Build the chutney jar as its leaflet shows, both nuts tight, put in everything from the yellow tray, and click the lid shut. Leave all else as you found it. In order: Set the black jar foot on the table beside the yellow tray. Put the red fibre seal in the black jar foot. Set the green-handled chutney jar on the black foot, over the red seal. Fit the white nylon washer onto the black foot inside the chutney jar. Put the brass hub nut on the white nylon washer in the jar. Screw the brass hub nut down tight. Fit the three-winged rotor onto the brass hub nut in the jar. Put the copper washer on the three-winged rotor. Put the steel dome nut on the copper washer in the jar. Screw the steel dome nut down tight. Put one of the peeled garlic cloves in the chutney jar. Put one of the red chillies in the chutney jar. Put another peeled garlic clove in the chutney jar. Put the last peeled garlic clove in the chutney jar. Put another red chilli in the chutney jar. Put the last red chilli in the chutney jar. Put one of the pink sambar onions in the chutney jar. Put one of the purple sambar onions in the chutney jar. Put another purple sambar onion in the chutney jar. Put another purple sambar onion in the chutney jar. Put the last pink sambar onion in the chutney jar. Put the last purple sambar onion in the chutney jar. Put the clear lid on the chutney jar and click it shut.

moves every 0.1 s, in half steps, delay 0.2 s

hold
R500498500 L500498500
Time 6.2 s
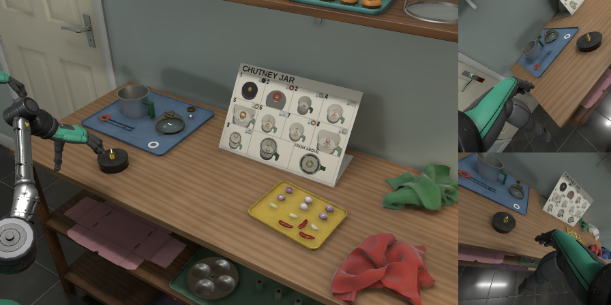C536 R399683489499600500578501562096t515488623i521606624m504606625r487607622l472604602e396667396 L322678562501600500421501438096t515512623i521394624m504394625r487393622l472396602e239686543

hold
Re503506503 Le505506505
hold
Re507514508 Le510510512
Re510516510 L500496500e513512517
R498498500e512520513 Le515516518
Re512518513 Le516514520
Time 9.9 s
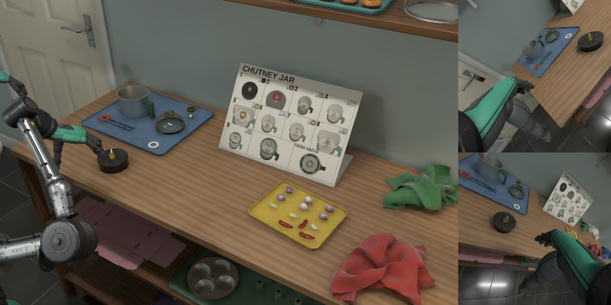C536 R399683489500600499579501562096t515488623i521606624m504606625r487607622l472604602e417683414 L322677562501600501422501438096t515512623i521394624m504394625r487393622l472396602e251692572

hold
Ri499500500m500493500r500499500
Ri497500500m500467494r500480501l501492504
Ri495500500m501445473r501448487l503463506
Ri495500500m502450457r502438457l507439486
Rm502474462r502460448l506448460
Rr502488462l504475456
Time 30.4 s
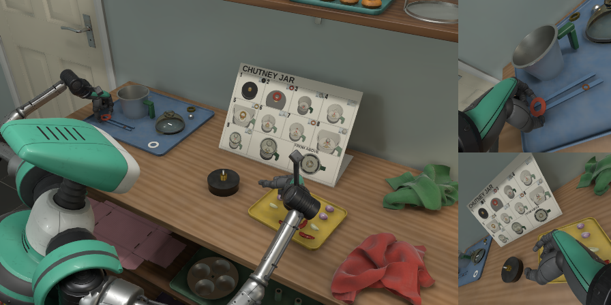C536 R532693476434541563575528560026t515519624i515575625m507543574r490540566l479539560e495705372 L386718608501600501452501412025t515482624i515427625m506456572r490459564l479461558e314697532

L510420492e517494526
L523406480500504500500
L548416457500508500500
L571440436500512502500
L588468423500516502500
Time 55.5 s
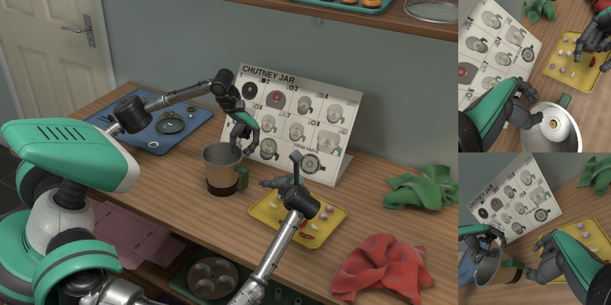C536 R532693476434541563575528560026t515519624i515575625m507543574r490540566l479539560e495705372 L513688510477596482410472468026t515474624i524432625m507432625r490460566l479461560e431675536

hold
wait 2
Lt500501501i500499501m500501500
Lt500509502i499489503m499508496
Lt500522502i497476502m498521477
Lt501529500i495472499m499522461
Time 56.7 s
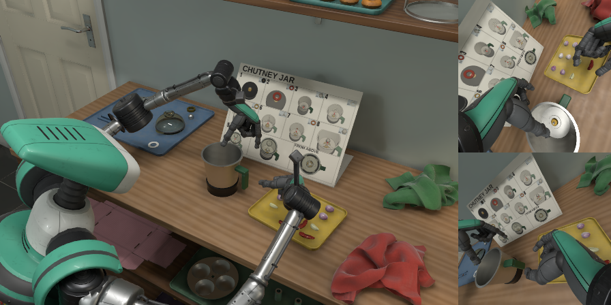C536 R532693476434541563575528560026t515519624i515575625m507543574r490540566l479539560e495705372 L513683510476596482410472468069t515510623i519396624m506456577r490460566l479461560e431672534

hold
hold
hold
L498476502
L493456505t500498501i499502501
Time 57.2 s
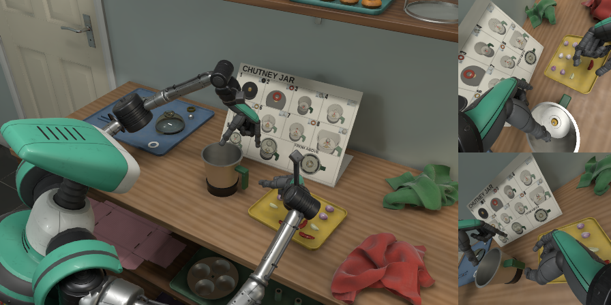C536 R532693476434541563575528560026t515519624i515575625m507543574r490540566l479539560e495705372 L513683510476596482410472468072t515512623i516395624m506456574r490460566l479461560e431672534

L471458518501506496500
L449478536503510495500e456496552
L436504549504512493500t500498501i500504502
L434524551502512492500t500492502i500510502m500500499r500500499l500500499
L432534549501514494500t500497501i500504501m500500501r499500500l501500500
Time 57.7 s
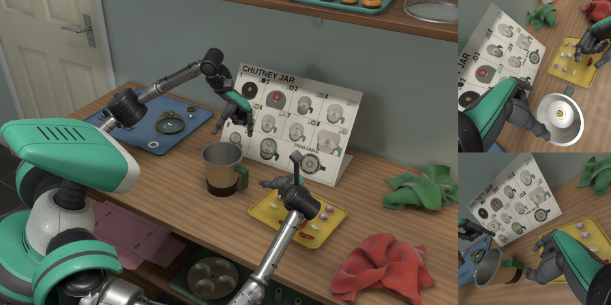C536 R532693476434541563575528560026t515519624i515575625m507543574r490540566l479539560e495705372 L504677517479597486407476473068t515510624i515397625m506456574r490460566l479461560e423671542

L432534549503514495500t500496500i500501499m500500501
L432534549504514493500i500496498l500500501
L432532551502514492500t500498499i500499498
L430532550501514494500t500497499i500502498
L432534549501512494500t500496500i500504498r501500500e415532535
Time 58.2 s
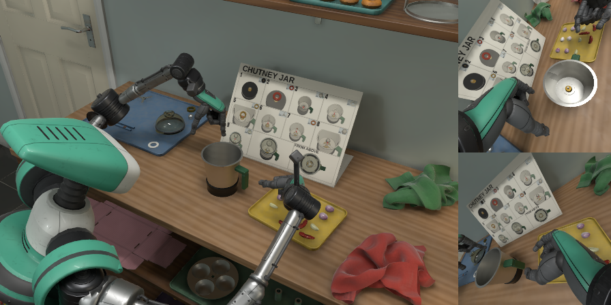C536 R532693476434541563575528560026t515519624i515575625m507543574r490540566l479539560e495705372 L486686531486599491403484484057t515503625i515406627m506456575r489460566l478461560e404683559

L432534549503512495500t500494500i500502499e410530527
L432534551503514495500t500494497i500505493e412530520
L432532549501514494500t500495496i500505493e407530512
L432532549502514492500t500495493i500504492
L432532551502514492500t500496494i500503494
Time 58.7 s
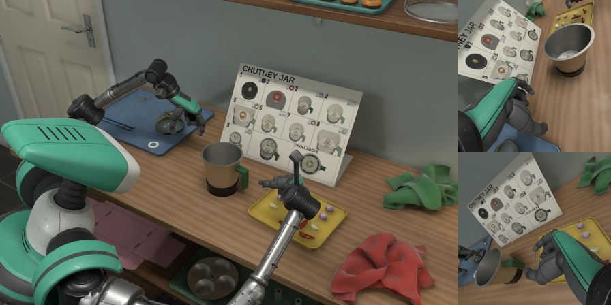C536 R532693476434541563575528560026t515519624i515575625m507543574r490540566l479539560e495705372 L469695543491599494401490495045t515495623i515414621m506456575r490460566l478461560e384690565

L432534551501514494500t499495491i500504492
L432534549503512495500t500495491i500504493
L432532549504512493500t500496499i500503500m500500499l500500499
L432532549502514492500t500490498i501509498m500500497r500500498l501500498
L437536546501512494500t501496496i501504497m500500499r499500500l501500500
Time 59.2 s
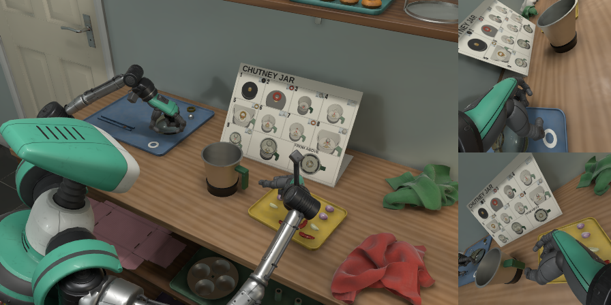C536 R532693476434540563575528560026t515519624i515575625m507543574r490540566l479539560e495705372 L449705559498600499400498508033t515487611i515420610m506456575r490460566l478461560e352696562

L456542533501508496500m500500501e442508473
L476542517500504498500r500500501l500500501
L492526507i500499500
L498508500
hold
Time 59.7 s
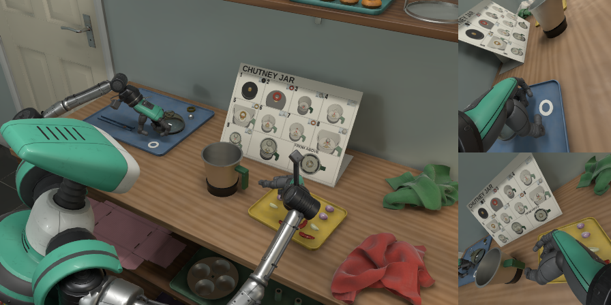C536 R532693476434541563575528560026t515519624i515575625m507543574r490540566l479539560e495705372 L440715566502600500401502515027t516483607i516425607m506456574r490460566l479461560e339697556

hold
L497514493500500498500
L495530485501500496500
L495534487
L497532495
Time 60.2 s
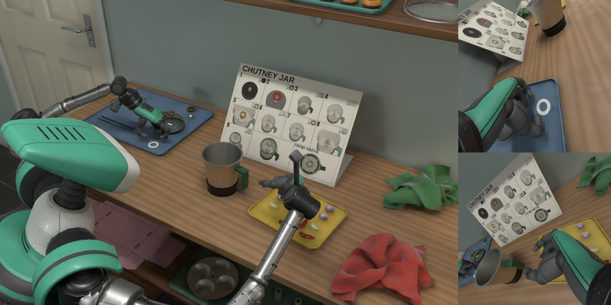C536 R532693476434541563575528560026t515519624i515575625m507543574r490540566l479539560e495705372 L439719565503600500401503515027t516483607i516424608m506456574r490460566l479461560e336697554

L500520500
hold
hold
L500506500
Lt500497500i500503500
L500502500t501495500i501505500
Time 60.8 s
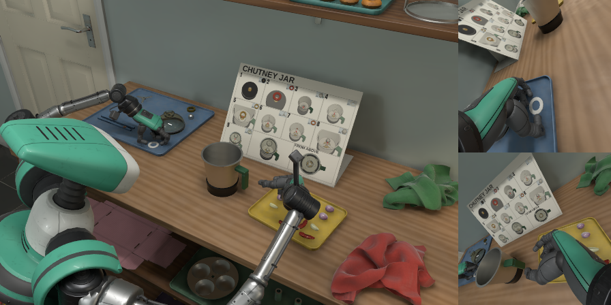C536 R532693476434541563575528560026t515519624i515575625m507543574r490540566l479539560e495705372 L439722564503600500401503515027t516482606i516424608m506456574r490460566l479461560e335697553

L498500500
Li501505500
Lt500498500i500505500
L500498498
Lt500502500i500501500
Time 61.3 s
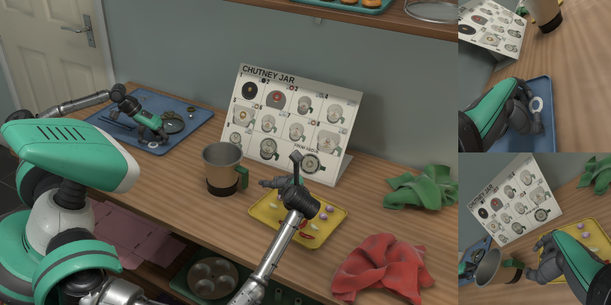C536 R532693476434541563575528560026t515519624i515575625m507543574r490540566l479539560e495705372 L439722564503600500401503515019t517478606i517431608m506456574r490460566l479461560e335697553

Lt500500499i500502499m500500497r500500498l500500498
Lt500498499i501503499r500500497
Lm500500497r500500497l500500497
Lm500500497r500500497
Lm500500497r500499498l500499498
Lr500499498
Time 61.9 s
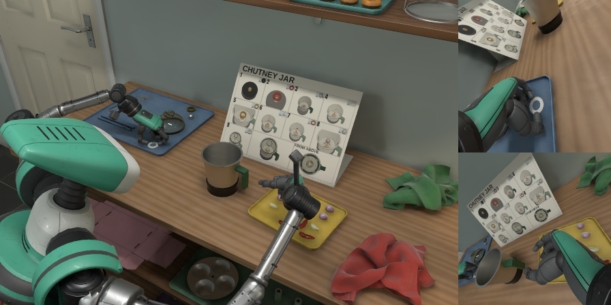C536 R532693476434541563575528560026t515519624i515575625m507543574r490540566l479539560e495705372 L439722564503600500401503515019t517478607i517431608m506456570r490460563l479461557e335697553

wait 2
L500496500
L500492500
L500486500
L498480502
L495468505500498500500
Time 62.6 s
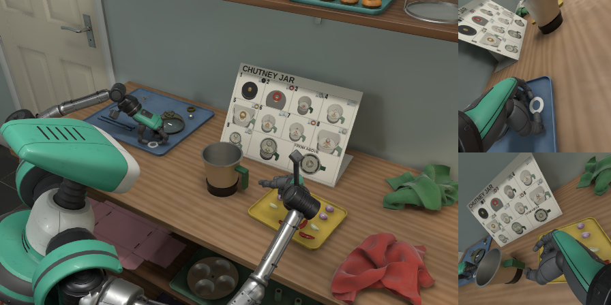C536 R532693476434541563575528560026t515519624i515575625m507543574r490540566l479539560e495705372 L439721564503600500401503515019t517478607i517431608m506456568r490459561l478460555e335697554

L485458513500492500500
L457466538500476500500
L427482564500460502500e451502463
L409492580500450502500e443506453
L403496587500444502500e447504452
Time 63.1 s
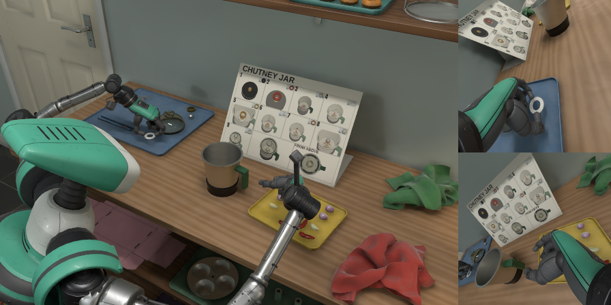C536 R532693476434540563575528560026t515519624i515575625m507543574r490540566l479539560e495705372 L432713570503600500400503502019t517478607i517431608m506456568r490459561l478460555e330697550

L403498587502444502500e455498453
L404498585502444502500e464496459
L406498584500446502500
L413498577500452502500
L439512554502466502500
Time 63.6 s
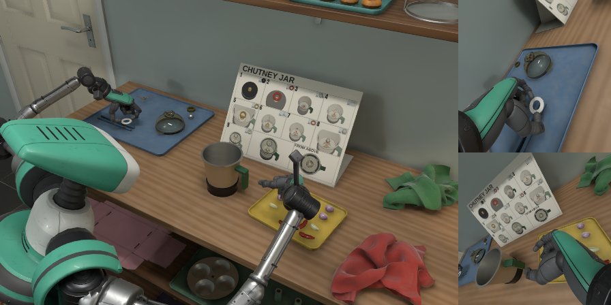C536 R532693476434541563575528560026t515519624i515575625m507543574r490540566l479539560e495705372 L409712591502600501410502457019t517478607i517431608m506456568r490459561l478460555e320697540

L466524532502480502500
L487518513
L497506503502498500500
hold
L500500498
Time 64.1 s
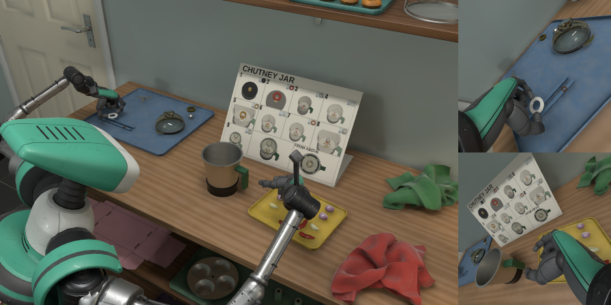C536 R532693476434541563575528560026t515519624i515575625m507543574r490540566l479539560e495705372 L394716604501600500425501434019t517478607i517431608m506456568r490459561l478460555e316696535

L498502498
L497510495
L495520493
L497522495
L498518498t500499500i500503499
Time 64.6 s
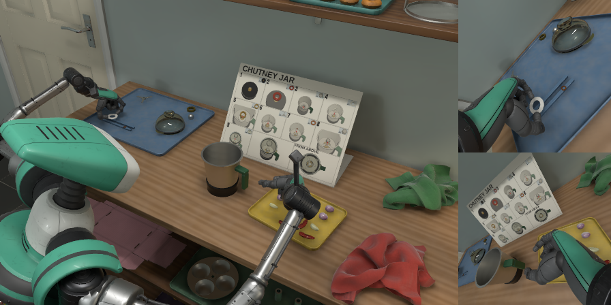C536 R532693476434541563575528560026t515519624i515575625m507543574r490540566l479539560e495705372 L394717603501600501425502434019t517478607i517431608m506456568r490459561l478460555e315696533

L498510500i500501500
Lt500501500i500499500
L500502500i500498500
Lt500503500i500497500
Lt499503500i500497500
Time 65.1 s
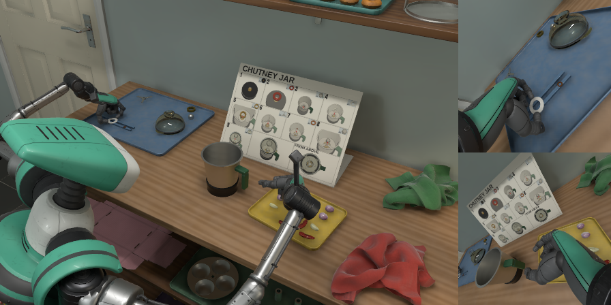C536 R532693476434541563575528560026t515519624i515575625m507543574r490540566l479539560e495705372 L394721603501600501425502434020t517478607i517431608m506456568r490459561l478460555e315696532

Lt499506501i499493500m500500501r500500501l500500501
Lt499504500m500500503r500500502l500500502
Lt500502500m500500504r500501503
Lm500500504r500501503l500500502
hold
